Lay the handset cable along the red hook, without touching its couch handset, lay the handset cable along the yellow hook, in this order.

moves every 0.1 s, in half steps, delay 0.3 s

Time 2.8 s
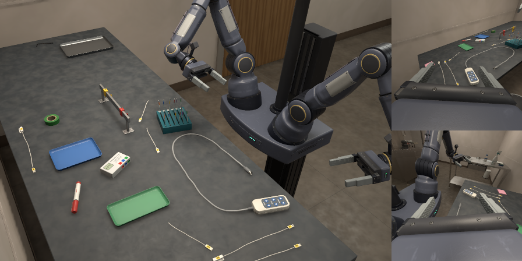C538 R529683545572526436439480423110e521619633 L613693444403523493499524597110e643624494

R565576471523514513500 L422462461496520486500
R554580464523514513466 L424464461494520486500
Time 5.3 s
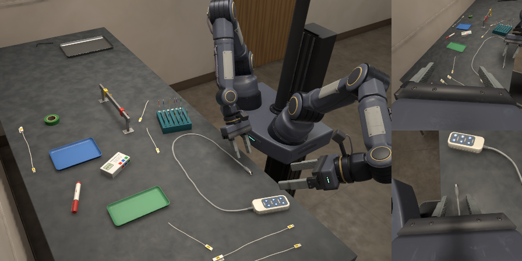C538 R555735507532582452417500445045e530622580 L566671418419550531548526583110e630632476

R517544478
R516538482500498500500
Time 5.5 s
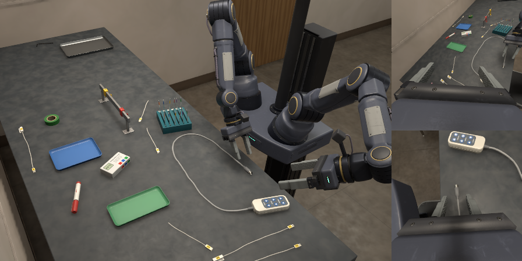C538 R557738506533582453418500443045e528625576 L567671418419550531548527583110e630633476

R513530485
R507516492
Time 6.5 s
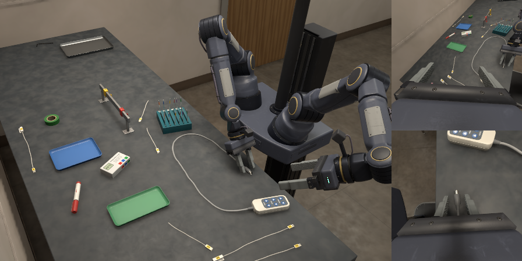C538 R560748501533582453418500442038e522635568 L567671418419550531548526583110e630632476

hold
hold
hold
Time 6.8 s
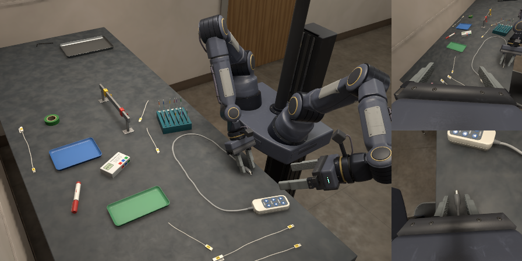C538 R560748501533582453418500442034e522635568 L567671418419550531548526583110e630632476

hold
hold
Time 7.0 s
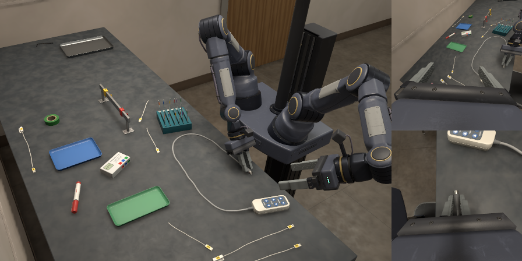C538 R560748501533582453418500442015e522635568 L567671418419550531548526583110e630633476

hold
hold
R499498504
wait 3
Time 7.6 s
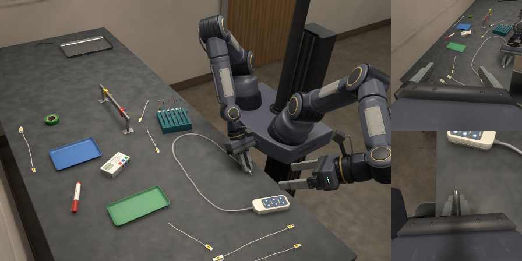C538 R560747501533582453418500442014e522634568 L567671418419550531548526583110e630632476

R499474502500496500500
R499446502499492502500
R499420502501486504500
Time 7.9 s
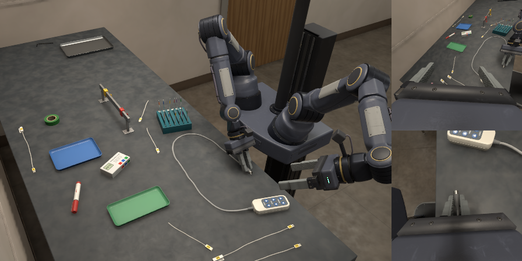C538 R560747501533582453418500442014e522634568 L567671418419550531548526583110e630632476

R499410504500480506500
R495404503501474511500
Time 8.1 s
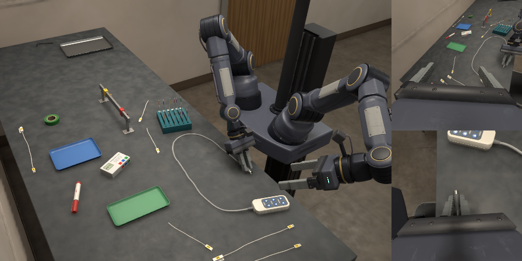C538 R560744501534582454419500441014e528629570 L566671418419550531548526583110e630632476

R493400504500468515500
R490400505501466517500
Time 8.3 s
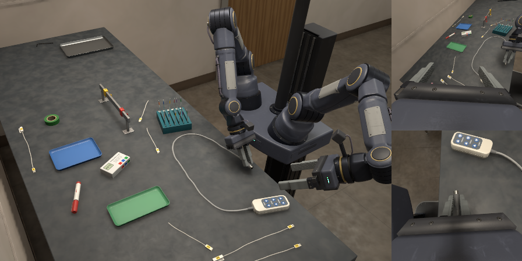C538 R560738501535582455422499438014e533626572 L567671418419550531548526583110e630632476

R488400507501466519500
R488402507501464519500
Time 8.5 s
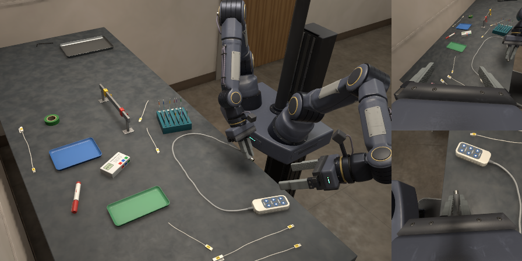C538 R560728501536583458428497431014e541620577 L567671418419550531548526583110e630633476

R486408506499464516500
R485424508501464517500
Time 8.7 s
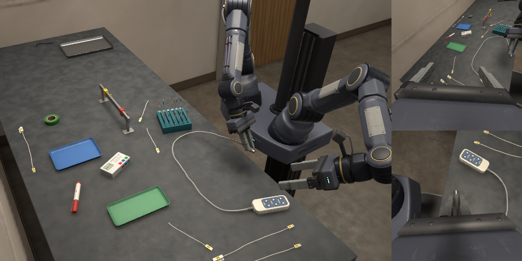C538 R558715501536586464439492421014e547616585 L567671418419550531548526583110e630633476

R485442508504464516500
R486454511506464514500
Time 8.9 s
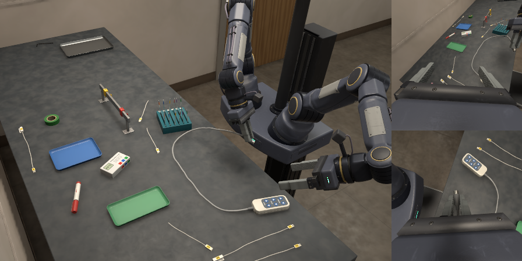C538 R557706502534588468451488414014e548614588 L567671418419550531548526583110e630633476

R483458514506464514500
R480460517506464514500
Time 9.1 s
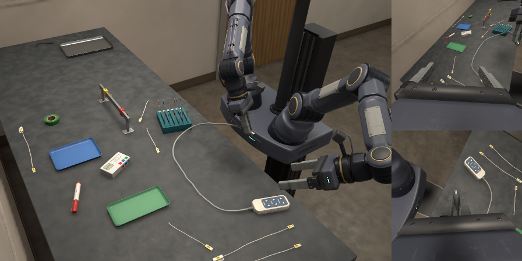C538 R555698502533591473463486408014e548614589 L566671418419550531548526583110e630633476

R478462519506464514500
R475462520506462514500
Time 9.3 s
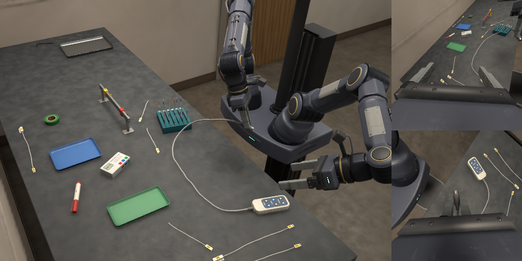C538 R553694503531593479476487404014e548614589 L567671418419550531548526583110e630633476

R475462522506464514500
R472462523506464516500
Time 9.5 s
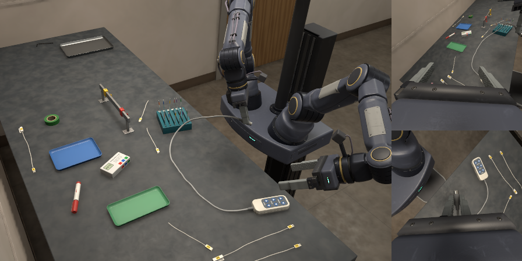C538 R551690505529595485489488401014e548614588 L567671418419550531548526583110e630633476

R472464525506464516500
R470466525506464514500
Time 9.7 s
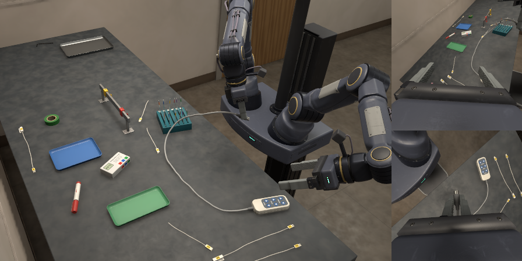C538 R549686507525596491503490401014e547614588 L567671418419550531548526583110e630633476

R466466525508464515500
R464468525508464515500
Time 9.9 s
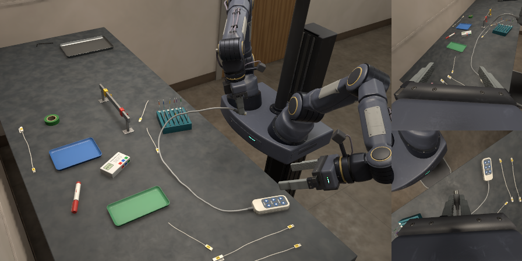C538 R546682509521598496516492402014e547614588 L567671418419550531548526583110e630633476

R466470524506464514500
R466472524506464514500
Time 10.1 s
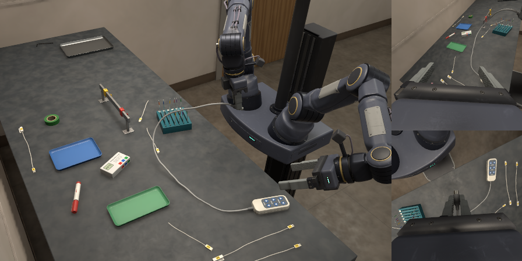C538 R542679511516599500529496404014e546615588 L567671418419550531548526583110e630633476

R466472525506464514500 L499498510500500500496
R459472526508464515500 L485506537501502498500e508484521
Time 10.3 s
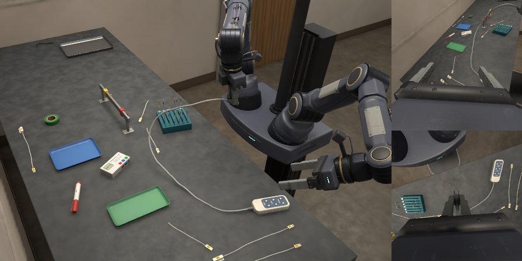C538 R539676513512599504538499408014e546615588 L567671418419550531548526583110e630633476

R454472528510464515500 L469512570499504498492
R445470530513466514500 L462516589497506497500
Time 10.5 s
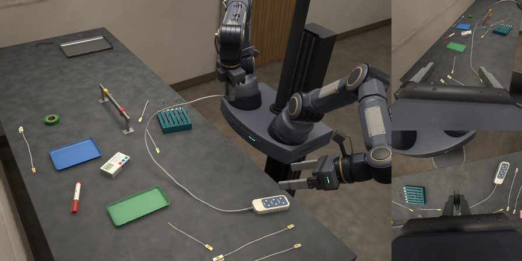C538 R536673515506600507550503413014e546615588 L567671418419550531548526583110e630633476

R439470532515466515500 L461516593497506495488
R433470531515466515500 L459516590499506496500
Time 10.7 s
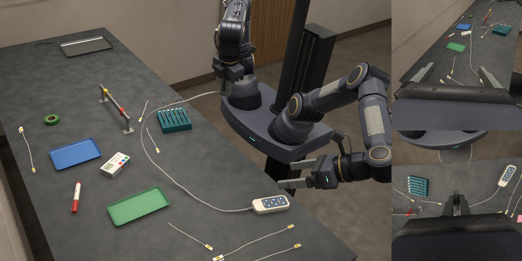C538 R531670518499599511562510423014e545614589 L564672422420551532549526583110e631629480

R431470530515466515500 L457518590499506496496
R427470531515468515500 L457518590499506496500
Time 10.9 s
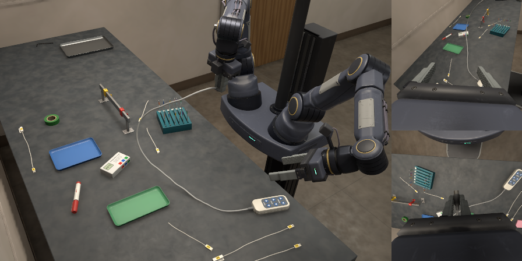C538 R525667521492598515571516431014e544615589 L560674431421552533551526582098e630624486

R422472532516468515500 L457516592499506496496
R422476533516466515500 L456516594499506496500
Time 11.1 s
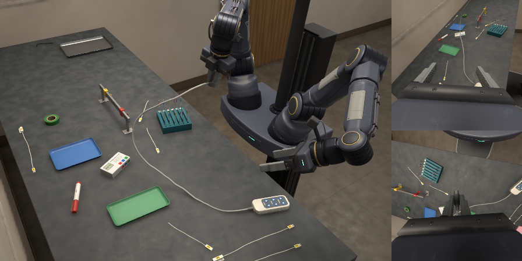C538 R518664524485597519578523442014e543615589 L556676440422553534553526581094e630621491

R424478534515466515500 L457518590497506495495
R423480536515466515500 L454518595497508495500
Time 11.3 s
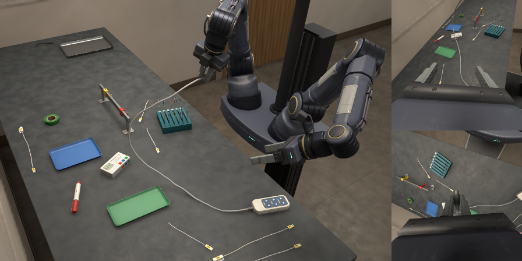C538 R510661526478595522583531453014e541615589 L551678450424554536555525580090e629619496

R424484538515468515500 L452518594499508496496
R423490542517468513500 L451518596499506496500
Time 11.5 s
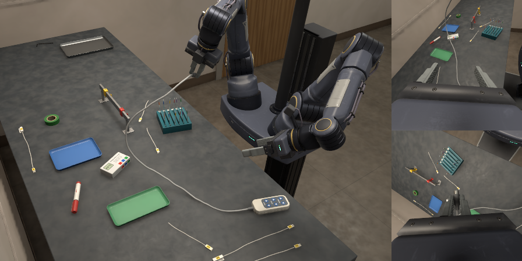C538 R501659530470592525586537465014e540615591 L546680459426556537557525578085e629617499

R419492549520472510500 L452520594499506498495
R416496559525480507500 L452518594499506498500
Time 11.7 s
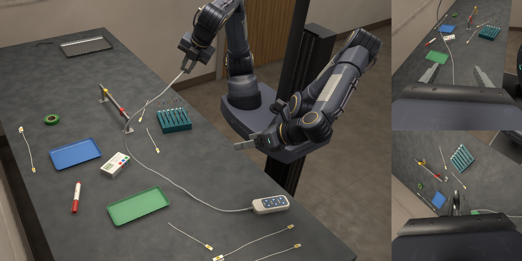C538 R493657533463589526587543477014e539614593 L541682468428557538560524576081e629616502

R412500568528484504500 L450520594499506496496
R409504576530486505500 L447520595497506495500
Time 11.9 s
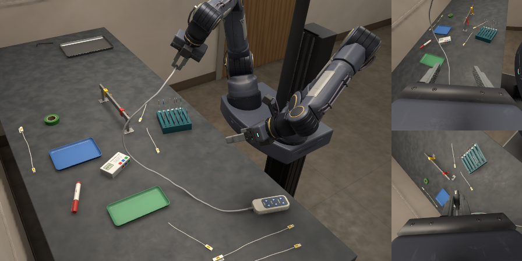C538 R487656536458587526587547487014e538614594 L537684476429558540561523575081e628616503

R408504580530488505500 L446520599497508495495
R414506581528488504500 L448518600499508496500
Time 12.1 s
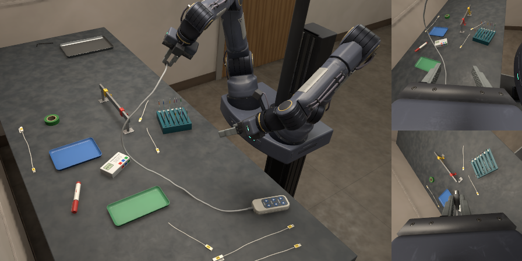C538 R479656542453583530587549498014e536614596 L532686485430559541563523574076e628615503

R418506582529488502500 L447520595499506496496e470518454
R419510587529486502500 L444520598499506498500
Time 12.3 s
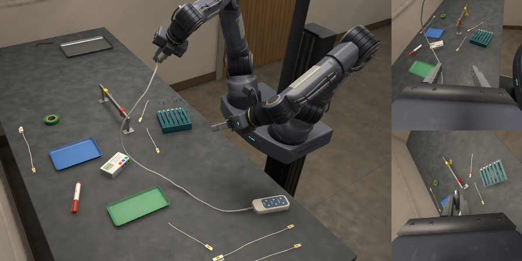C538 R466657551450578538586550510014e533615598 L525689497433561542566523572067e626616501

R422514588526488503500 L444520598499506498496
R427520587520488502500 L444520598499506496500
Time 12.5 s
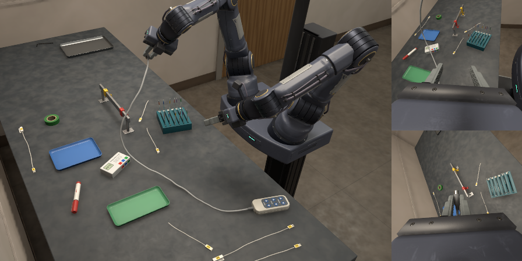C538 R460657557448574542585550517014e532615599 L521691504435562544568522570067e625616499

R432530584515490498500 L443520596499506496496
R439538580511490497500 L443520590499504498500
